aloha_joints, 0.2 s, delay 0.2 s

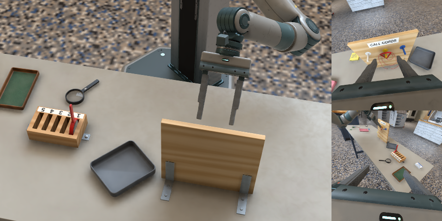R joints 48 31 -24 108 -85 84 -32, 596 -73 243, 6 86 -51, 100 -6 3, 128. L joints -15 59 43 124 -141 88 37, 478 708 203, 61 46 -64, 59 -81 -2, 74. Torso joints 719. Camera 1168 1336 1322, -41 -50 -76, -77 64 0
[-0.269, 1.022, 0.756, 2.157, -2.460, 1.543, 0.642, 0.58, 0.842, 0.539, -0.419, 1.883, -1.492, 1.469, -0.555, 1.00, 0.719]

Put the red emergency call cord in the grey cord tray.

[-0.253, 1.032, 0.726, 2.118, -2.466, 1.514, 0.643, 0.58, 0.842, 0.539, -0.419, 1.882, -1.492, 1.469, -0.555, 1.00, 0.719]
